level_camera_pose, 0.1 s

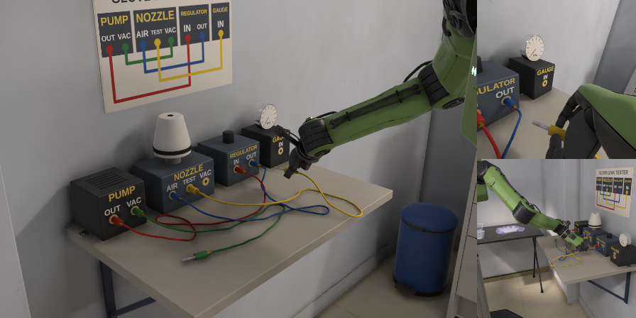R 129 518 1190, -36 89 28, 40 -13 91, 3, tips 18 33 106, 18 58 108, 7 45 62, -10 43 56. Base. Camera 570, 0 37 93, 100 1 0
R532630547464589528540487591003t500500500i500500500m500500500r500500500 B500500500

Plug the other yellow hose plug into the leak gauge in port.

R537630561470588538552482583000t501507497i502492496r500499501
